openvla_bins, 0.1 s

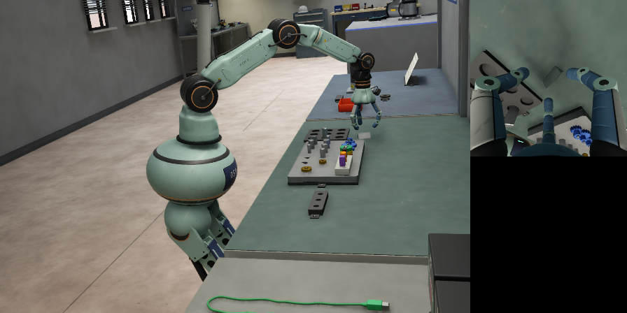R 514 -129 2103, 10 95 29, 12 28 -95, 67, tips 0 -43 146, 35 20 146, -36 20 146. Base. Camera 572, -11 -95 -29

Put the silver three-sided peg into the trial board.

127 128 128 128 131 129 129 128 128 128 128 128 128 128 128 128 128 128 128
